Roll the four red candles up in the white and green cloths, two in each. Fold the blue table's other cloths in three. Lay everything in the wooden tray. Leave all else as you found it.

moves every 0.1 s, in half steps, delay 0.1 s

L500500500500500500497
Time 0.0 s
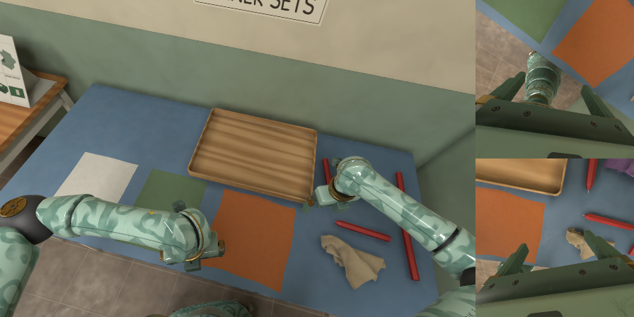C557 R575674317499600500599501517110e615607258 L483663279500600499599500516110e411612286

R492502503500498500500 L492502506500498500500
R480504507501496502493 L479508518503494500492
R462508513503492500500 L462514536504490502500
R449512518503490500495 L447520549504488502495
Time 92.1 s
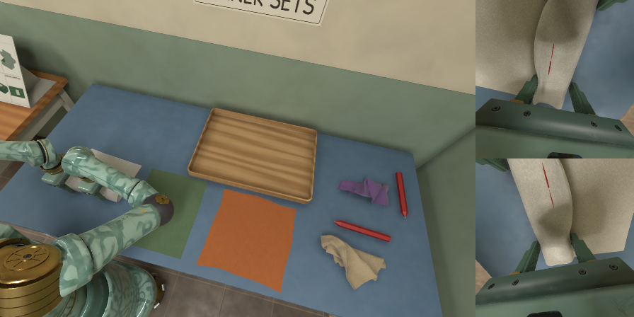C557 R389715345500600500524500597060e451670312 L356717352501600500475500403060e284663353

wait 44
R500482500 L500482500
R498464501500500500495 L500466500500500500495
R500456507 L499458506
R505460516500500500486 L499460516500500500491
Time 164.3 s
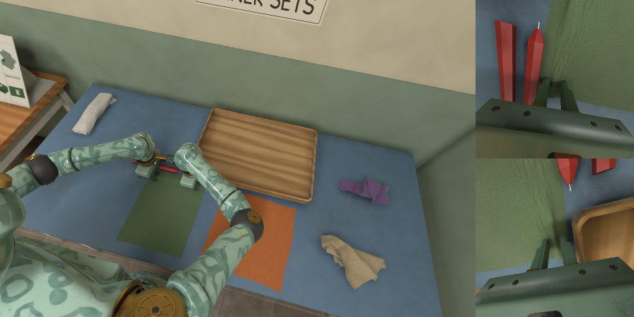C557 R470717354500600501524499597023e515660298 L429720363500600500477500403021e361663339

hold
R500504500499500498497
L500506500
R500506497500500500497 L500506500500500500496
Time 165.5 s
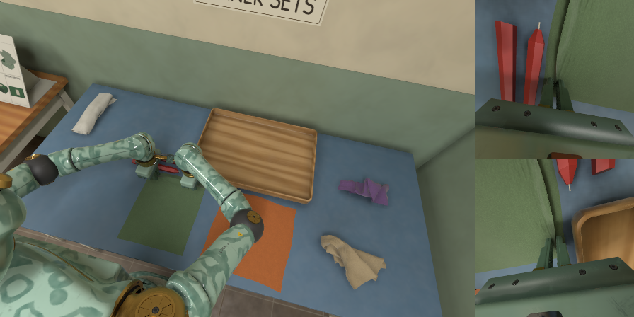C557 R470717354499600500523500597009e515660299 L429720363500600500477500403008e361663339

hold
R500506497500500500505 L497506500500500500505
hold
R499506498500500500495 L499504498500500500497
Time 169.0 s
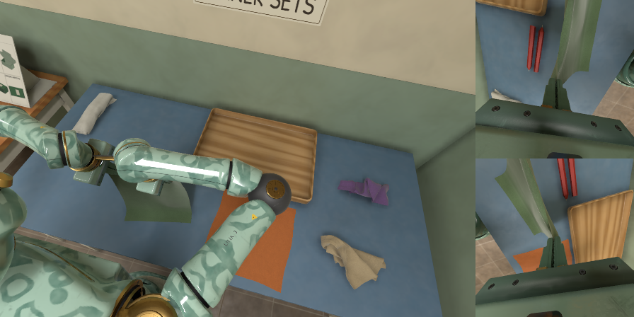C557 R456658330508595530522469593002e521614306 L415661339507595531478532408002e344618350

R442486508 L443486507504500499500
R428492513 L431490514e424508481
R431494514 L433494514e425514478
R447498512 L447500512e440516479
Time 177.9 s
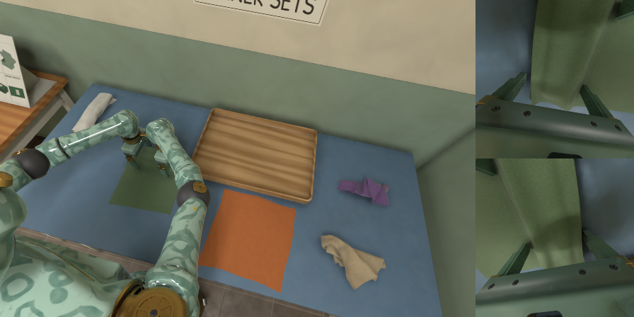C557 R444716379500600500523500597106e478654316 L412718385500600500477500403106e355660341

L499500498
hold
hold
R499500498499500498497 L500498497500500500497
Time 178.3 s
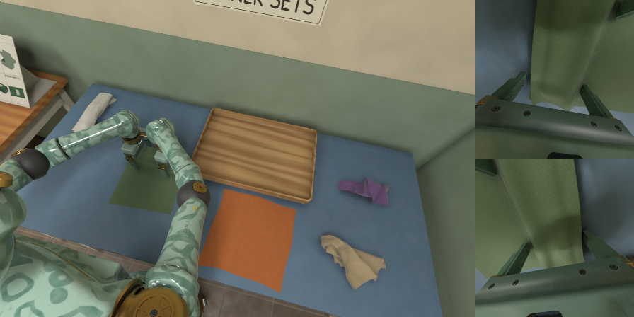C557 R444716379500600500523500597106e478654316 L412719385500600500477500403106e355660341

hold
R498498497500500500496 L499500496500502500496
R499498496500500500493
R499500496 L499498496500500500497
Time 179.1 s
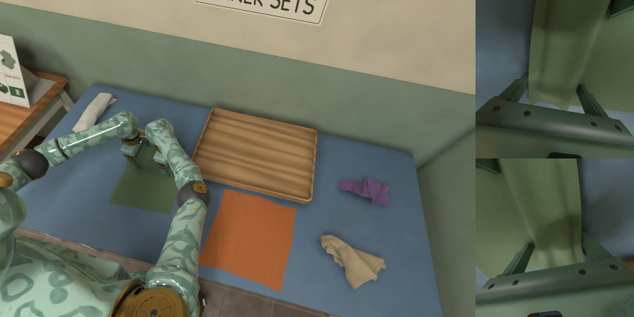C557 R444716378500600500523500597089e479654315 L412719384500600500476500403092e354660341

R499498496500500500496
R499498496 L499498496500500500496
R500500497500500500497
R500500497 L498498497500500500497
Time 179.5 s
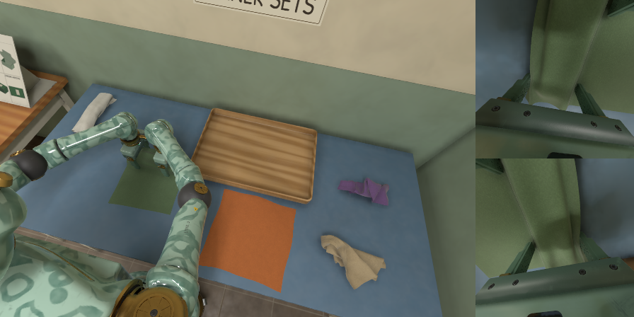C557 R443716377500600500523500597082e479654315 L411719383500600500477500403085e353660341

R499500496
L500500497
hold
R500498500
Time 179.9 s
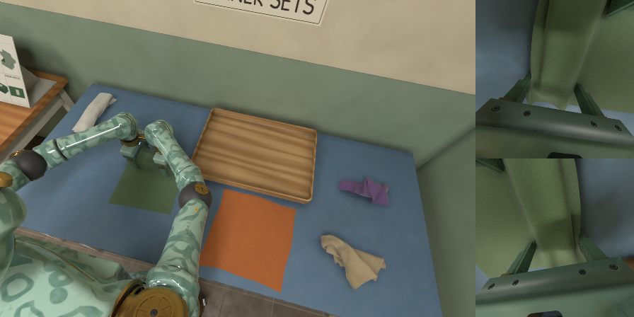C557 R443716376500600500523500597082e480655315 L411719383500600500477500403082e353660341

R500498500500500500490 L499498498500500500496
R499498498
L499498498500500500496
hold
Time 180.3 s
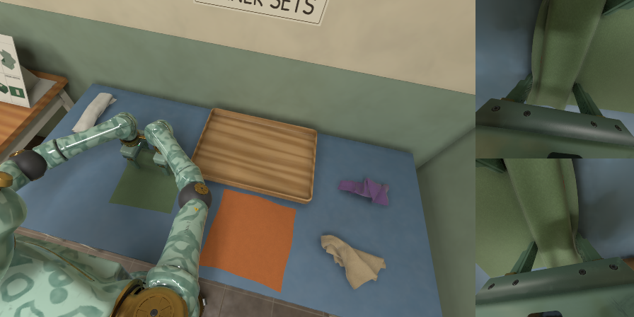C557 R443716376500600499523500597072e479655315 L411719383500600500477500403074e352660341

L499498498500500500497
hold
hold
R500500497500500500486 L502500499500500500496
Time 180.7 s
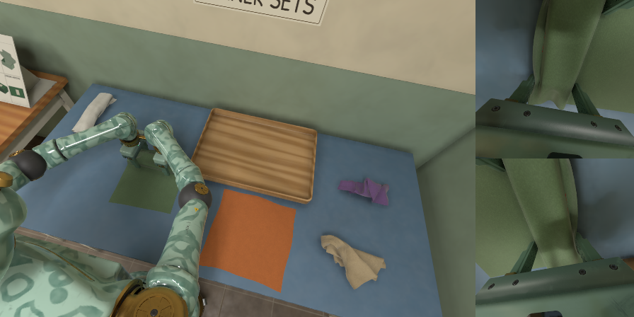C557 R443716376500600499523500597072e479655315 L411719383500600500477500403071e352660341

hold
L500500497500500500496
L499498498
L499498498500500500496
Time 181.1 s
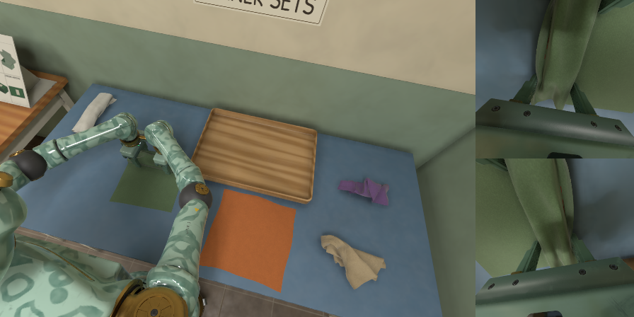C557 R443716376500600499523501597058e480655315 L411719382500600500477500403063e352661341

L500498500500500500495
hold
hold
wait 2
R499498498500500500495 L499498498500500500495
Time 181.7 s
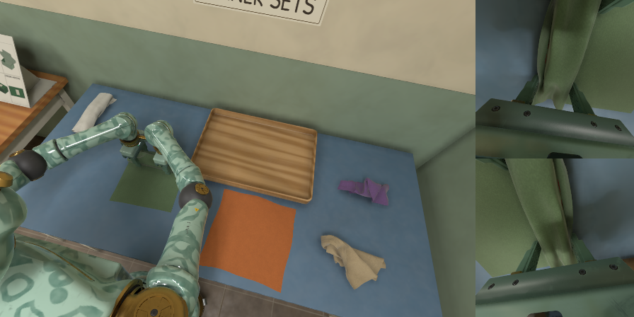C557 R443716376500600499523501597058e480655315 L411719383500600500477500403058e352660341

hold
R500498500500500500495 L499500498502500499495
hold
R500498500500500500495 L500498500500500500495
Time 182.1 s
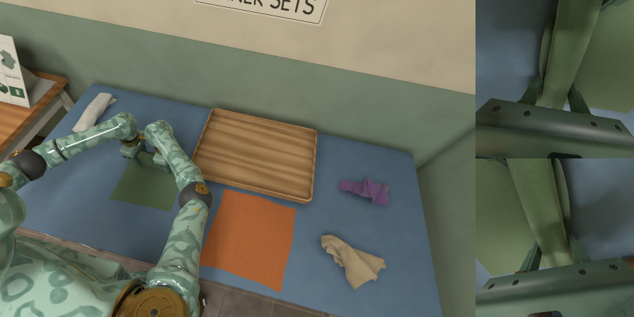C557 R443716376500600499523501597049e480655315 L411719382500600500477500403048e352661341

hold
R500500497500500500495 L502500499500500500495
hold
R500500497500500500495 L500500497500500500495
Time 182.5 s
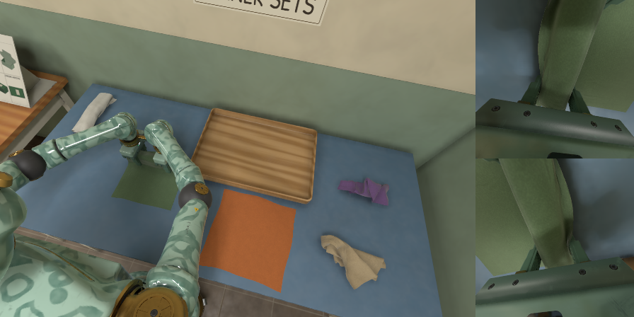C557 R443716376501600500523500597041e480655315 L411718383500600500476500403040e352660341

L499498498
R500500500500500500495 L500498500500500500495
hold
R499498498500500500495 L500498500500500500495
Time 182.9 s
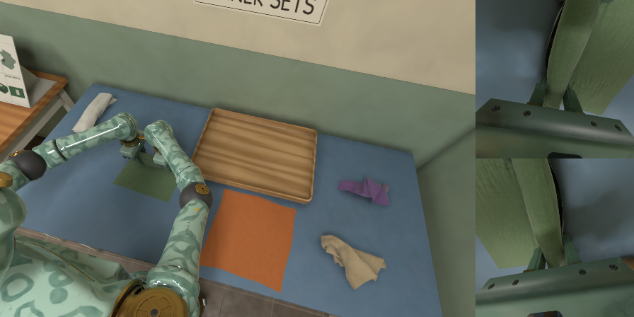C557 R443716376501600500523500597031e480655315 L411719382500600500476500403030e352661341

hold
R500498500500500500495 L499500498500500500495
hold
hold
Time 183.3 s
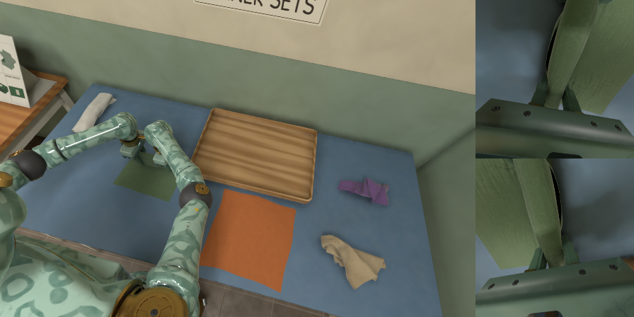C557 R443716376501600500523500597027e480655315 L411718382500600500476500403027e352660341

L500500500
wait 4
R499492498 L500494500
R499486498 L500488500
R500484497 L500484500
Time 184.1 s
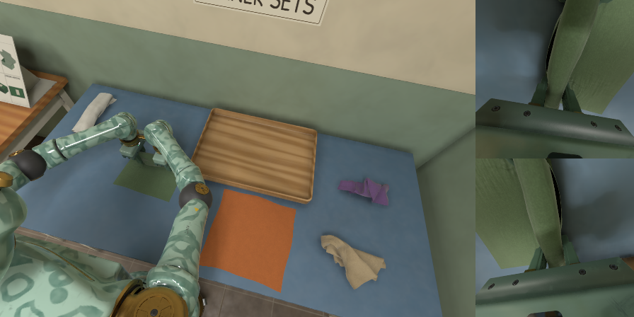C557 R443715376501600500523500597027e480654315 L411717383500600500476500403027e352660341

R500484497501498502500 L499484498500498500500
R499484498 L499486498
R500484500 L500486500501498502500
hold
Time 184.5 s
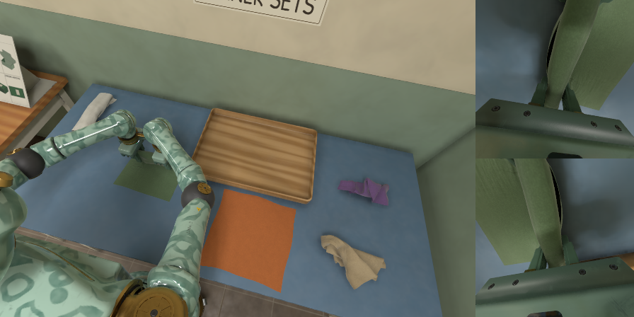C557 R443712376500600500523500597027e481654315 L411715383500600500477500403027e352659342

hold
hold
hold
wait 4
R500486500504500499500 L500486503506500498500
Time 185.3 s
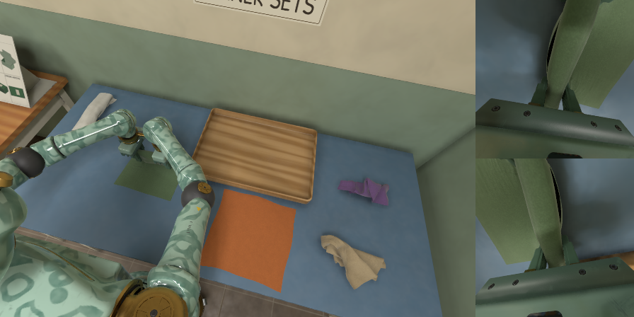C557 R443712376500600500523500597027e481653315 L411714383500600500477500403027e352659342

R501474504512500499500 L501474504512498496500
R502462509519500496500 L500462507519498496500
R503452510524500495500 L503454510524498495500
R503448515525500494500e533482501 L502448513525500494500
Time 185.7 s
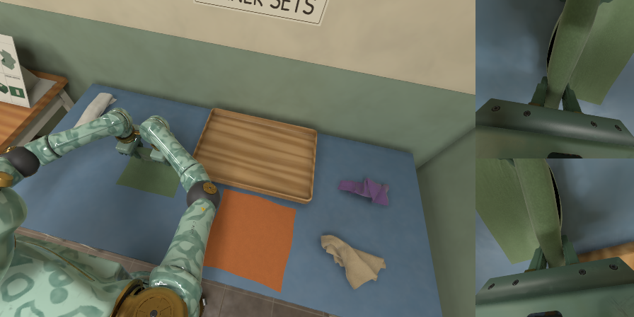C557 R444705378503599513523487597027e487652315 L412707385503599513478513403027e347657342

R505446516526500495500 L503448515525500494500
R504446519525500494500 L503448518525498494500
R507446522525502494505 L504448519524500495500
R506446525525502494500 L505446524524500495500e494494502
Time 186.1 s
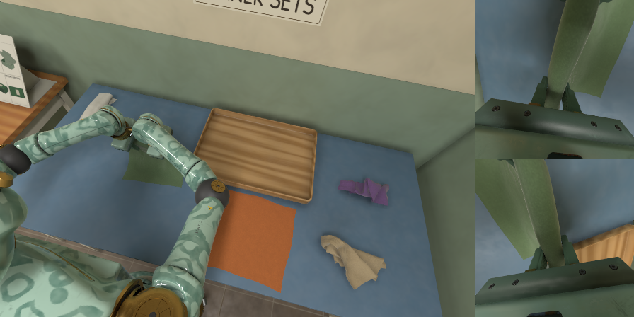C557 R445693382507595531522468592026e492648315 L413696389508595531479532408026e343655343

R507448527524500495500 L506446525526500495505
R506448525524500495500 L505448524526500495500
R507448522525500494500 L503450520525500494500
R505448516528500494500 L502450513525500494500
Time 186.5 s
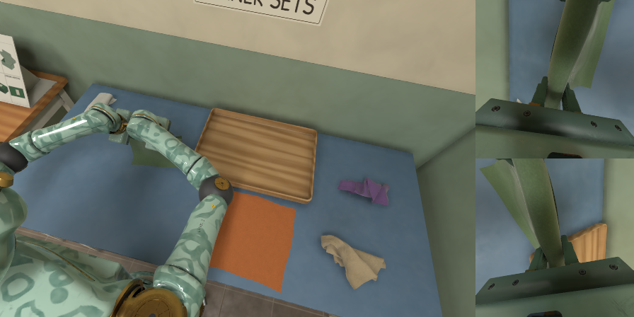C557 R446682387511587548520451585026e494645316 L414685394512587548481550415026e342654343

R504450512526502495500 L502452509525500494500
R503452508526502495500 L501454504526500495500
R502458506527502493500 L500458503526500495500
R502474499522502493505 L498476497522500496505
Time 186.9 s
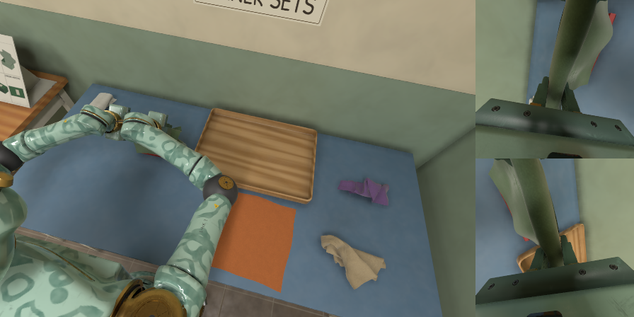C557 R446673389515576564517435574024e497643316 L414675396515575564484566427024e339653343

R499494488518500497500 L496496488516500498500
R494512475513500498500 L494516475513500498500
R492524462510500497500 L492528462510500497500
R488530454510500497500 L490534453509500498500
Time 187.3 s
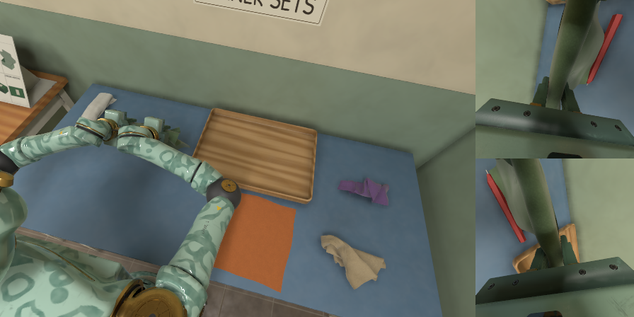C557 R445674384517568572515427566023e500647313 L413677391517567572486574434024e335657340

R490532453509502498500 L489536451508500501500
R491532457506502501500 L491536454506502501500
R490532460503500500500 L490536460
R490534463 L491538464
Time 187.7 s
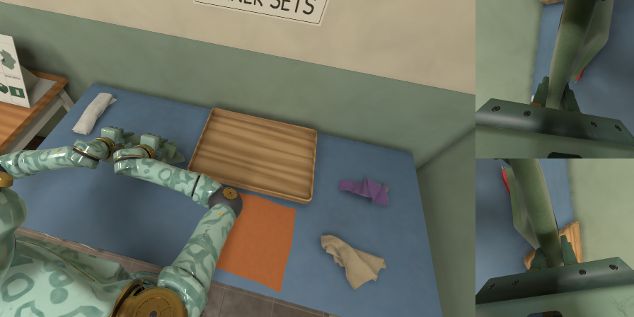C557 R443682375517564575514423563024e501654310 L411684382518564575486577437024e331663335

R492534466 L492538466
R492536466 L494538465
R491536464e499520488 L493540463
R491534464 L493540463
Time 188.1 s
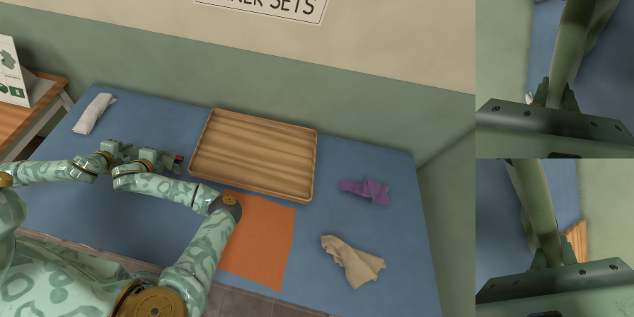C557 R441690368517564575514423563024e500659307 L409692374518564575486577437024e328667330

R492534466 L492538466
R492534466 L492538466
R491534464 L493536463
R490530463 L492534462e493514483
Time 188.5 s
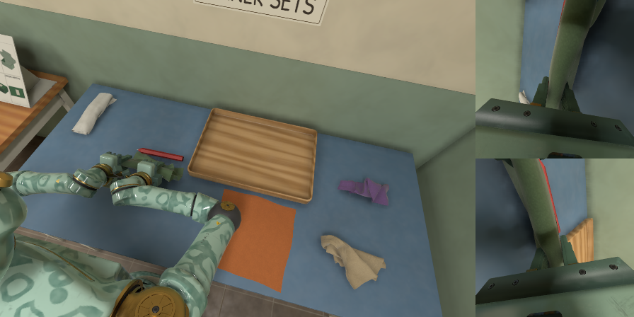C557 R440698360518565574514424563024e500665304 L408700367518564575486577437024e326671326

R489528461 L492534462e493512483
R489528461 L492532462e493514480
R490528460 L492530459e495516479
R490528460 L492532459e495516479
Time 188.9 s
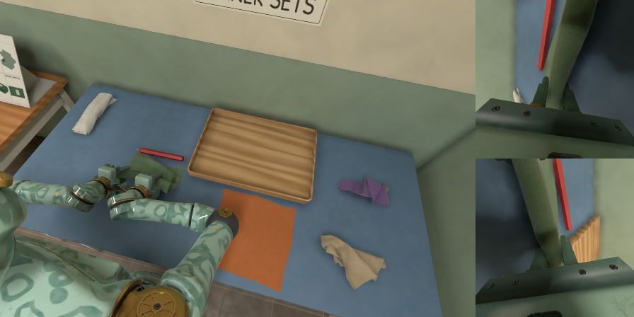C557 R438704352517565574514424563024e499670300 L405707359518564575486577437024e324674322

R489528461 L493532460e495516479
R490522470 L494526468e497512482
R493516478 L495520476
L499510488
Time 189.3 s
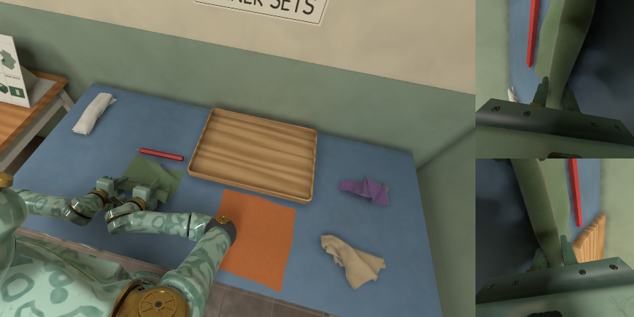C557 R436710345518565574514424563024e497675297 L404712352518564575486577438024e322677318

R498500497
hold
hold
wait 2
R498500501495500504500 L500502497494500502500
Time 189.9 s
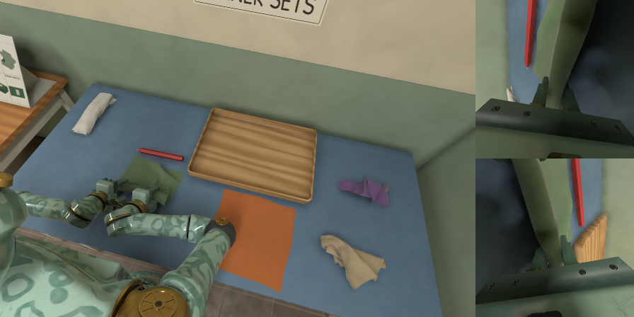C557 R436710344518565574514424563024e497675296 L404712351518564575486577437024e322677318

R498500501488500504500 L500504497486500505500
R500500500482500506500e503490508 L500504497480500507500
R499502498476502508500 L501504494475502506500
R499504498472502509500 L501504494472502509500
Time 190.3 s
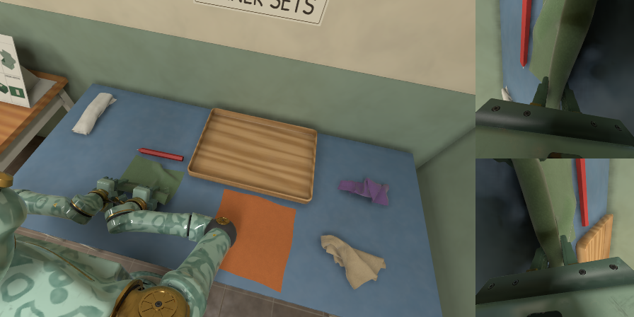C557 R436711344515572567516431570024e498674297 L404713351515572567484569429024e323676319

R498504497472500509500 L501504494472502509500
R499504498472500509500 L501504494472502509500
R499504498472502509500e499484513 L500504493470502507500
R499502498470502507500 L500504493470502507500
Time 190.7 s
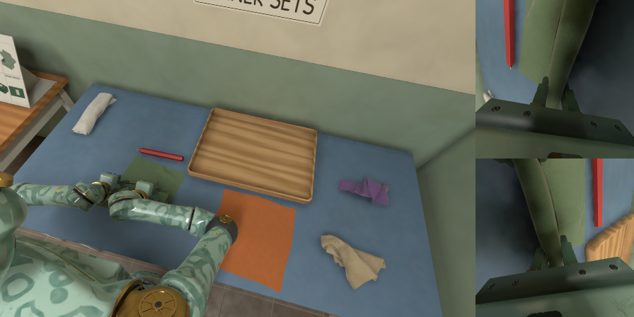C557 R436712343511586550520448583024e498672299 L403715350511586550481552417024e326675322

R499502498472500506500 L500504493470502507500
R498504497472500509500 L500504493470502507500
R498506497472502509500 L501504494472502509500
R498506497470502507500 L501506494473500507500
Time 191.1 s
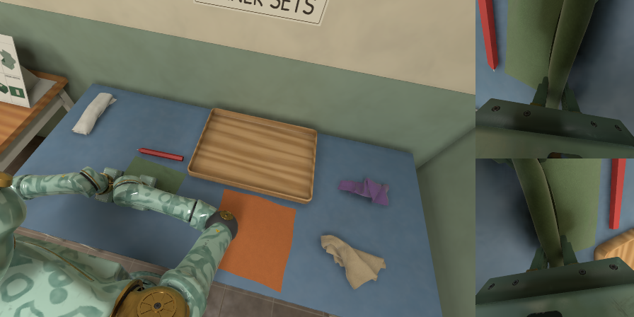C557 R435713343507595532522468592024e498669301 L403716349507595531479531408024e329673326

R498506497470500507500 L501506494472500506500
R499506496472500509500 L500506493471502504500
R499506496473502507500 L501504494472502506500
R498506497476502505500 L499504496476502505500
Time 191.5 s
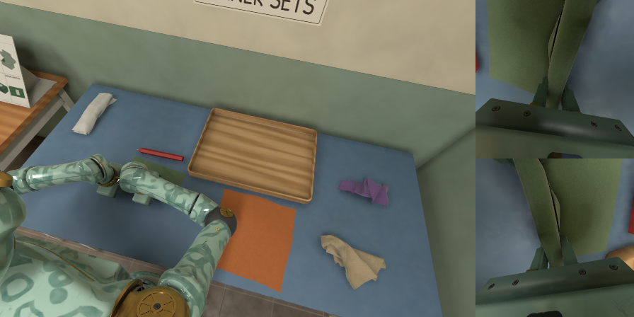C557 R435715342502599511523489597024e497668303 L403718348502599510478510403024e332670330

R499504498482500506500 L500504497482500503500
hold
hold
R500498500500502500500 L499498498500502500500
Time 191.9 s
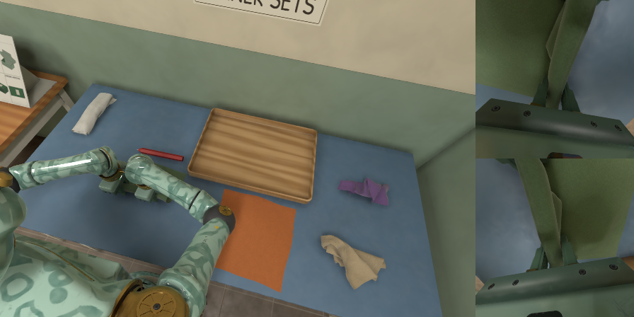C557 R435716341499600501523499597023e496667304 L403719347500600500478500402024e333670331

L499498498
hold
R500498500500500500490 L500498500500500500490
hold
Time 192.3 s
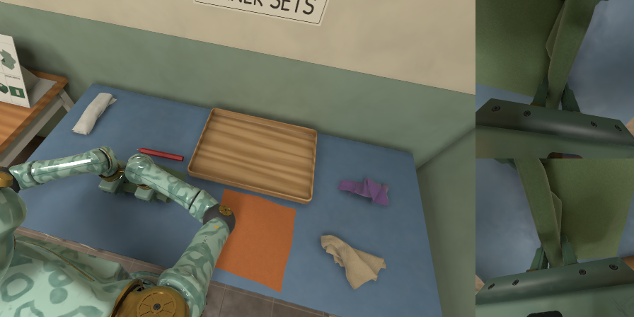C557 R435716341499600501523500597023e496667304 L403718348500600500478499402023e333669331

R500500500499502498504 L499500498500502500504
hold
R500502500500500500510 L499498498502502499510
R500500500500500500503 L500498497502502499503
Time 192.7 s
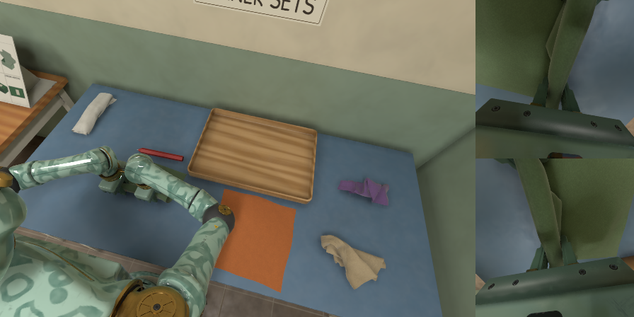C557 R435716341500600500523500597033e496667304 L403718347500600500477500403034e333669331

L500498500
R500500500 L500498500500500500508
R500500500500500500516 L500498500500500500516
hold
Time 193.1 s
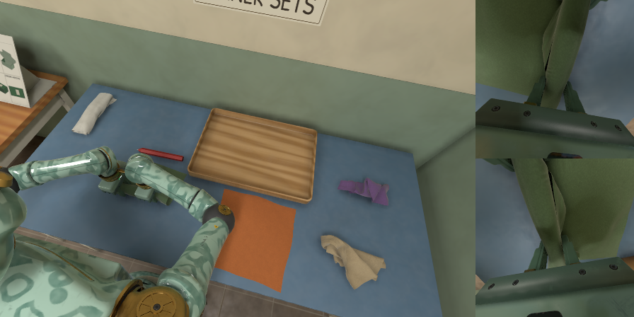C557 R435716341500600500523500597038e496667304 L403718347500600500477500403044e333669331

hold
hold
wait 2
R505486496 L494484499
R509468496500500497500 L490468500
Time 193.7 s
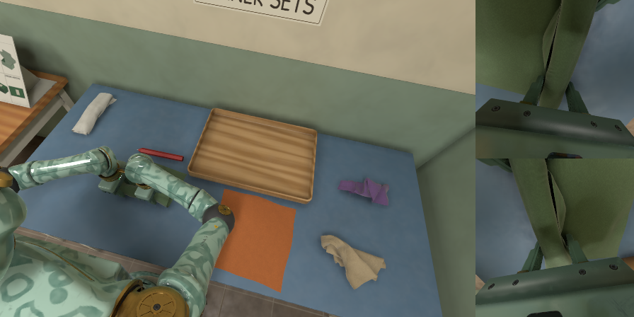C557 R435715341500600500523500597044e496666304 L403717347500600500477500403044e333669331

R514452495 L487454502
R515446497500500500497 L485448503
R512456499 L490456503
R508470504500500500497 L495468506500500500494
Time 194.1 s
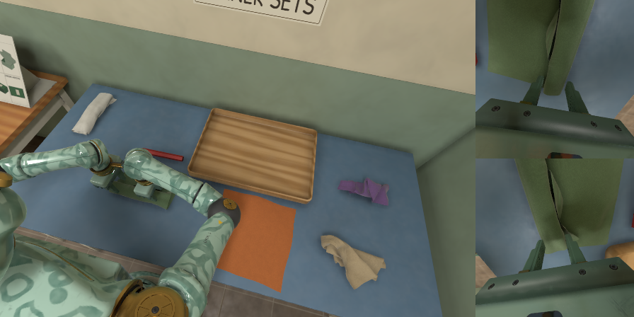C557 R438705340500600500523500597041e500659307 L400707348500600500477501403044e330662335

R508480521 L501480522
R511484542499500498495 L508486541500500500495
R513490555e483494510 L514490557e529498513
R515494564500500500497e479498508 L516490565e534500512
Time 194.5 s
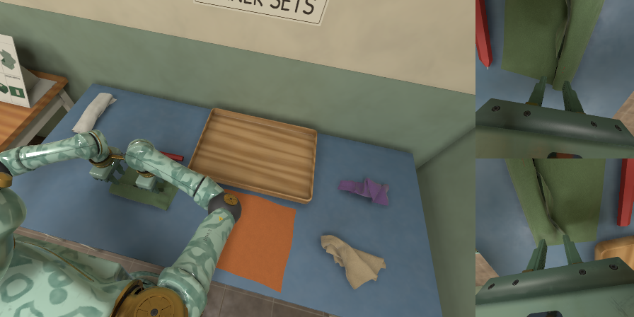C557 R440702348501600500523500597033e499657309 L401704357500600500477500403032e333660337

R514498559e477498509 L515494561
R513502555 L513500555
R511510549 L511510552
R512520546 L511520549503500500497
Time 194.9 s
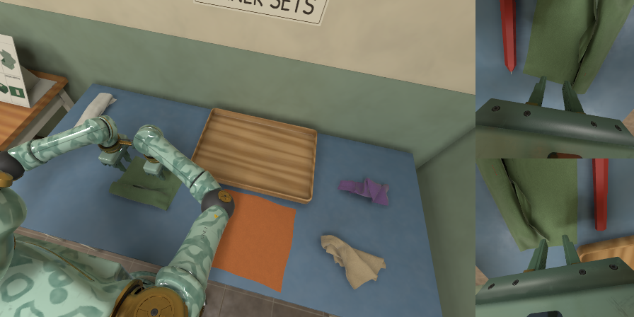C557 R443702361501600500523500597030e494656311 L404705369500600500477500403032e340660339

R512530543500500500500 L512530546
R510538540 L512534543
R506534532 L508532534
R504526522 L505526524
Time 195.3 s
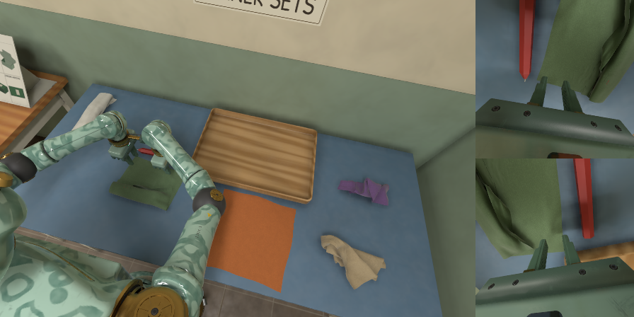C557 R445709370501600499523501597030e488657312 L407711378499600500477500403029e346662339

R503514510 L503514510
L500504503
L500500500
hold
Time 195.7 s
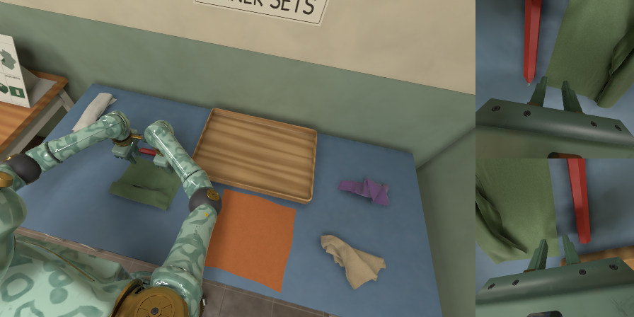C557 R446711371501600500523500597030e487658312 L407713380500600500477500403029e348663339

R502500499
R502500493500502500500 L502498496
R505500486500504500500 L505500494500502500500
R510502480500506500500 L508502494499506498500
R512504479500508500500 L508504494499508498500
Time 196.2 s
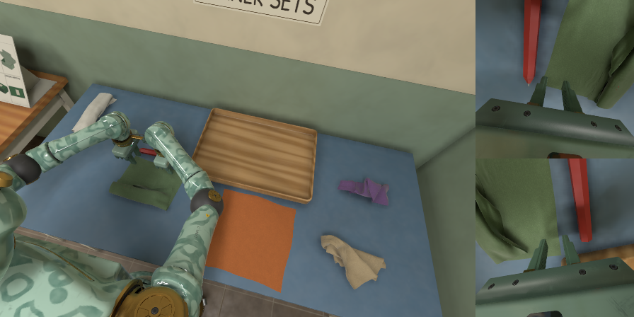C557 R447711369501600500525500597030e489659311 L408714379500600500475500403029e348663339

R510506480500508500500 L508504494500508500500
R507506485500508500500 L506506495500508500500
R506510491 L505512496500506500500
R504514495500502500500 L502514499
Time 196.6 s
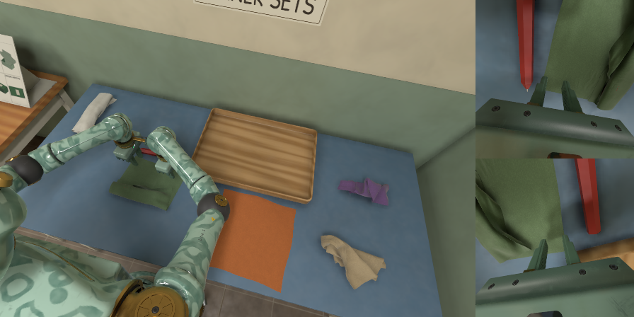C557 R449713366500600500531500595030e493661309 L409715378500600500470500405029e349664338

R502514499 L502514499
R500512500 L502512499
hold
R500502497 L499502498
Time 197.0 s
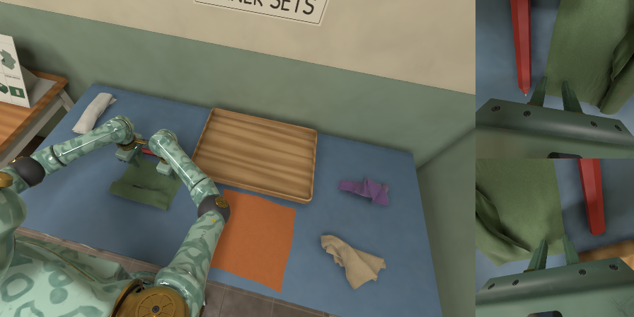C557 R449716366500600500531500595030e492662309 L409718378500600500469500405029e350665338

hold
hold
hold
R500502500 L500500500
R500504500 L500504500
